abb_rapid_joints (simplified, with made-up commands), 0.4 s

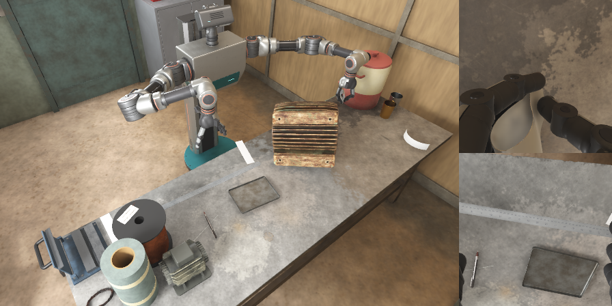R joints 99 61 -78 122 105 -104 -36, 500 -330 263, 0 0 -100, -16 99 0, 126, tips 0 -75 145, 23 74 147, 0 74 147, -23 74 147. L joints 89 61 -79 65 -95 98 31, 600 521 181, 0 0 -100, 89 46 0, 0, tips 0 11 143, 23 -1 145, 0 -6 147, -23 -1 145. Torso joints 528. Base. Camera 1396 -887 1198, -57 43 -70, 60 80 0
T_ROB_R: MoveAbsJ [99.5,61.2,-78.2,122.3,104.8,-104.2,-35.8], v10, fine, tool0;
T_ROB_R: g_MoveTo 126.1;
T_ROB_R: Set_thumb [0.0,-75.3,145.1];
T_ROB_R: Set_index [23.0,73.6,146.7];
T_ROB_R: Set_middle [0.0,73.6,146.7];
T_ROB_R: Set_ring [-23.0,73.6,146.7];
T_ROB_L: MoveAbsJ [88.8,61.4,-79.3,65.4,-94.7,98.5,30.7], v10, fine, tool0;
T_ROB_L: g_MoveTo 0.0;
T_ROB_L: Set_thumb [0.0,10.8,142.6];
T_ROB_L: Set_index [23.0,-0.9,145.4];
T_ROB_L: Set_middle [0.0,-5.9,147.4];
T_ROB_L: Set_ring [-23.0,-0.8,145.4];
Set_torso [528.4];
Set_base [0.0,0.0,0.0];

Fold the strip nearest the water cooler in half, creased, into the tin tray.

T_ROB_R: MoveAbsJ [99.5,61.1,-78.3,122.3,104.7,-104.2,-35.8], v10, fine, tool0;
T_ROB_L: MoveAbsJ [92.0,70.0,-76.1,84.6,-90.3,106.1,41.9], v300, fine, tool0;
T_ROB_L: Set_thumb [0.0,13.7,144.3];
T_ROB_L: Set_index [23.0,-2.8,146.3];
T_ROB_L: Set_middle [0.0,-1.7,146.0];
T_ROB_L: Set_ring [-23.0,-2.4,146.6];
